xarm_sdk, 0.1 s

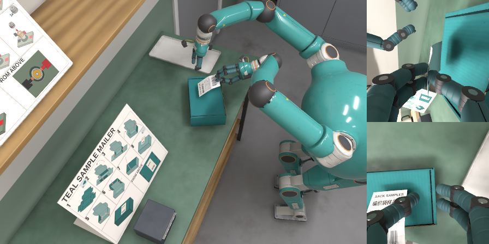R 640 -139 172, 18 -2 -98, 21 -98 5, 23, tips 0 -20 145, 12 20 147, -12 20 147. L 531 -82 159, 92 21 -34, -34 -8 -94, 0, tips 0 7 145, 12 -7 146, -12 -6 147. Base. Camera 485 870 1199, 13 -56 -82, -98 -17 -4
right.set_servo_cartesian([639.7, -138.9, 172.3, 176.9, -9.9, 12.5])
right.set_gripper_position(154)
right.move_thumb(0.0, -20.4, 145.3)
right.move_index(11.5, 19.6, 146.8)
right.move_middle(-11.5, 19.6, 146.6)
left.set_servo_cartesian([530.7, -81.9, 159.2, -110.1, 0.0, -77.1])
left.set_gripper_position(0)
left.move_thumb(0.0, 7.0, 144.7)
left.move_index(11.5, -6.7, 145.8)
left.move_middle(-11.5, -5.7, 146.5)
base.move(0.0, 0.0, 0.0)

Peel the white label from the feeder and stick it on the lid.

right.set_servo_cartesian([637.1, -121.6, 165.1, 177.0, -9.8, 12.5])
right.move_thumb(0.0, -20.7, 145.4)
right.move_index(11.5, 19.4, 147.0)
right.move_middle(-11.5, 19.3, 147.0)
left.set_servo_cartesian([545.2, -81.0, 146.1, -110.2, -0.1, -76.8])
left.move_thumb(0.0, 1.8, 142.5)
left.move_index(11.5, -0.5, 142.9)
left.move_middle(-11.5, 0.2, 143.8)
base.move(0.0, 0.3, 0.0)
